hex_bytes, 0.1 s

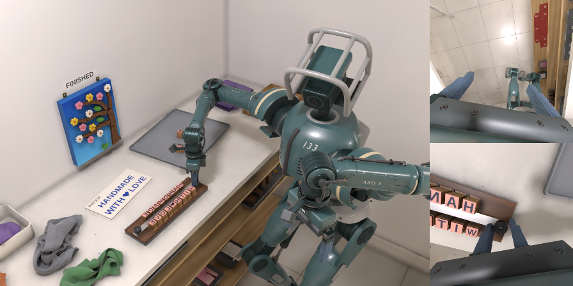R -93 1085 1253, 0 100 0, 9 0 100, 33. L 202 763 664, 0 100 0, -48 0 88, 110. Base. Camera 1927, -1 59 81, 100 1 0

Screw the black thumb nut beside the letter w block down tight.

80080180080E804570B25800800800800800800000800800800
